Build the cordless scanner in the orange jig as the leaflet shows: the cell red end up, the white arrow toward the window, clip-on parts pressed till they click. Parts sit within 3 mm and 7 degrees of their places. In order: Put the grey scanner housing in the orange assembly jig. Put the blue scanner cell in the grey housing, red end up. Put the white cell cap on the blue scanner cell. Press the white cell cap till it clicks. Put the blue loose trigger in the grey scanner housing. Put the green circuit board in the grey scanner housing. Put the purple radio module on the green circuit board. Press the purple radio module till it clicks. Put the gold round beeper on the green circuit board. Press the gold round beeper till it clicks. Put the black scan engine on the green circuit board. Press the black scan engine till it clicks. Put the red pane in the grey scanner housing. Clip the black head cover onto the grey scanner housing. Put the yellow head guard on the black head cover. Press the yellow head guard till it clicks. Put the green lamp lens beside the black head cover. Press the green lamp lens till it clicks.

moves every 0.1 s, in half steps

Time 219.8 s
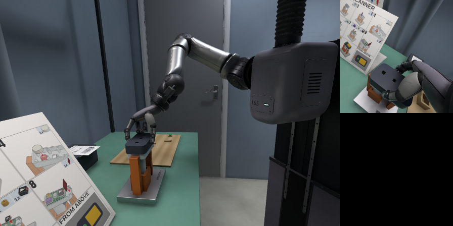C512 R477543365495590458401500512052t514505604i520571605m506570605r492536547e518463442

hold
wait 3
R502522496
R502516496
R502512496
R502508496
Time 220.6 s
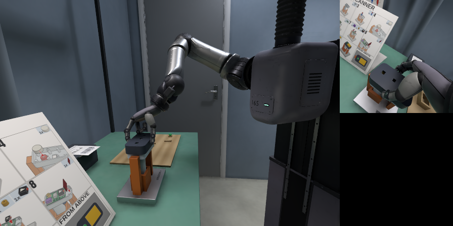C512 R477543365495591458401500512052t514505604i520571605m506570605r492536547e518463442

R502504496
R502500496
R501498497502498499500
R501498497502496499500
R501500497500494500500
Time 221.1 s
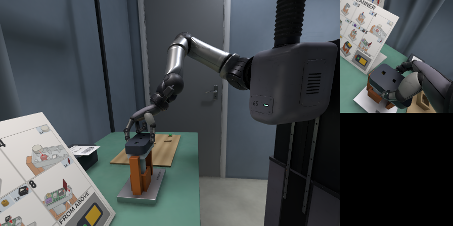C512 R476542365496591459401501511052t513505604i520571605m505570605r492536547e518462442

R501500497499492498500
hold
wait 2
Rt503534493i499483498m500483496
Rt501516499i500492500m500492499
R502500499t500499500i500501500m500501500
